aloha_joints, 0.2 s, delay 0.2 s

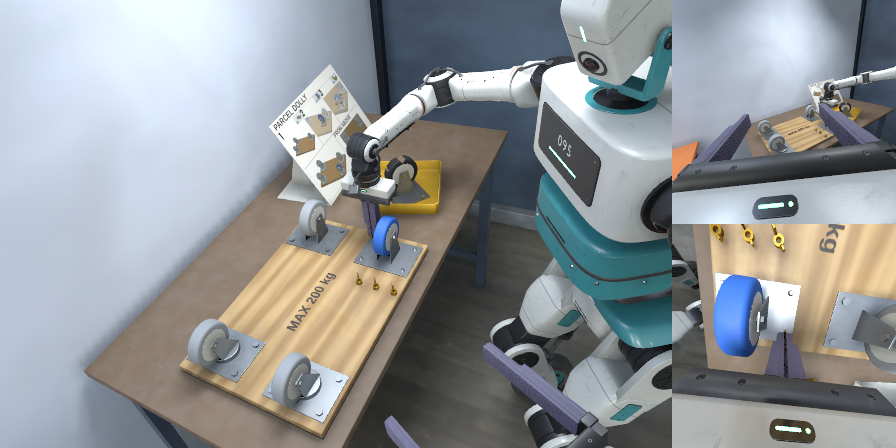R joints 65 54 -74 98 -105 88 -13, 467 -294 58, 0 0 -100, 82 -58 0, 3. L joints 10 71 21 81 -35 83 -62, 461 406 427, 46 -89 -7, -89 -46 3, 128. Torso joints 330. Base. Camera 536 686 919, 2 -77 -64, -98 10 -15
[0.177, 1.233, 0.360, 1.409, -0.602, 1.442, -1.077, 1.00, 1.128, 0.940, -1.287, 1.707, -1.836, 1.527, -0.222, 0.02, 0.330, 0.000, 0.000, 0.000]

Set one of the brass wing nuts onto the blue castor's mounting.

[0.178, 1.233, 0.360, 1.409, -0.602, 1.442, -1.077, 1.00, 1.111, 0.936, -1.283, 1.701, -1.850, 1.516, -0.120, 0.00, 0.330, 0.000, 0.000, 0.000]
